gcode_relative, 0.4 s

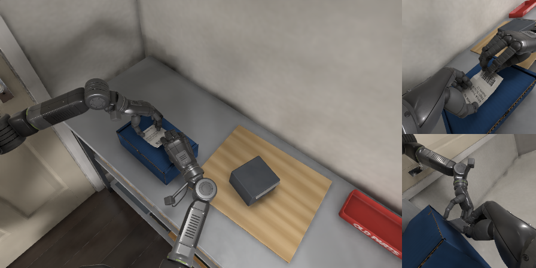R 634 73 115, 35 82 -45, 0 48 87, 0, tips 15 43 125, 21 53 125, 3 53 124, -12 56 121, -27 50 109. L 633 150 104, -2 -25 -97, -94 34 -7, 42, tips 15 -19 124, 21 -75 125, 4 -75 125, -12 -76 121, -28 -77 110. Base. Camera 311 -314 856, 46 35 -81, 65 -76 4

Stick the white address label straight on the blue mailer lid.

T1 G91 G1 X-0.4 Y-0.1 Z0.1
T2 G91 G1 X-0.4 Y-0.2 Z-4.6 A0.0 B0.0 C0.0 S41.1
